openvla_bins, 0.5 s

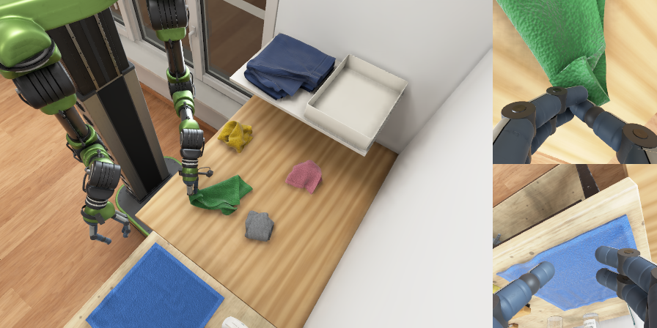R -423 233 1015, 20 77 61, 86 -44 27, 37, tips 0 -27 146, 12 27 146, -12 27 146. L -216 107 1258, -5 64 76, -8 76 -65, 0, tips 0 4 145, 12 3 144, -12 -7 148. Base. Camera 1241, 5 -52 -85

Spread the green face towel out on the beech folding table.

128 128 128 128 128 128 75 128 128 128 128 128 128 128 128 128 87 151 152 143 142 147 0 128 128 128 128 128 128 128 128 128 128 128 128
